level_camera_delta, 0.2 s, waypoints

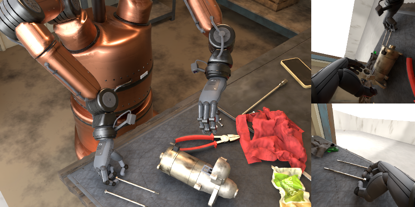R -89 749 491, 54 77 -33, -52 0 -86, 7, tips 14 26 91, 15 53 91, 6 37 61, -8 33 57. L 145 610 568, 20 89 -40, 51 26 82, 58, tips 12 -4 104, 18 -75 105, 3 -75 105, -10 -75 102. Camera 750, 0 69 72, 100 0 0

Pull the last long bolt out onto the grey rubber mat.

R499501499500500499499t500500500i500500500m500500501r500501503 L500500499500500500493t500495500i500505500m500505500r500505500
